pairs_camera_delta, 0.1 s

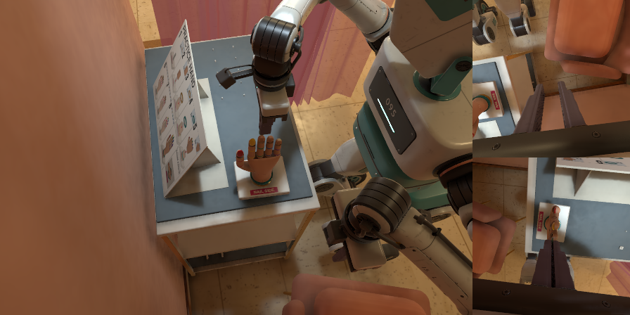R 65 -68 786, 1 46 89, -12 -88 46, 2. L 205 185 714, 2 46 89, 14 88 -46, 25. Base. Camera 1742, -1 -46 -89

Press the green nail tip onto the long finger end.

R: position x=+0 y=+5 z=+7 grip=-2 | base forward=+0 left=+0 turn_left=+0.0
